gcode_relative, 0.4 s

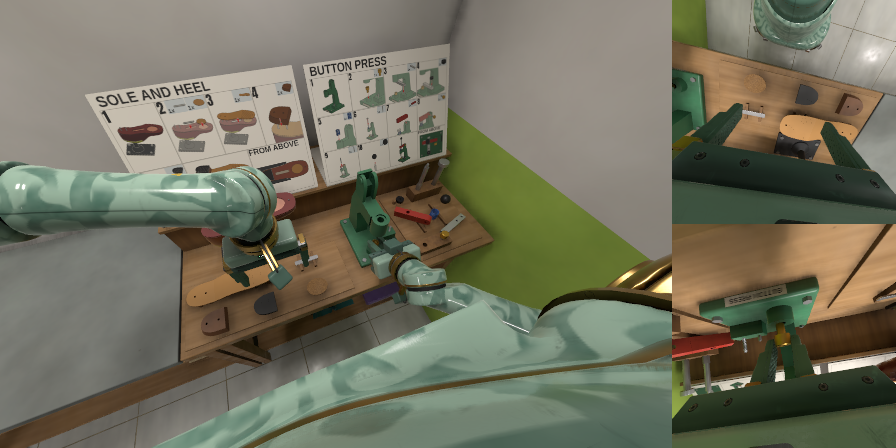R 387 -242 69, 84 0 -54, -1 100 -2, 21. L 347 21 182, 0 0 -100, 0 100 0, 110. Base. Camera 128 -26 600, 55 -21 -81, -35 -94 0

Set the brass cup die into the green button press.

T1 G91 G1 X-0.1 Y1.7 Z-1.2 A0.0 B0.0 C0.0 S12.0
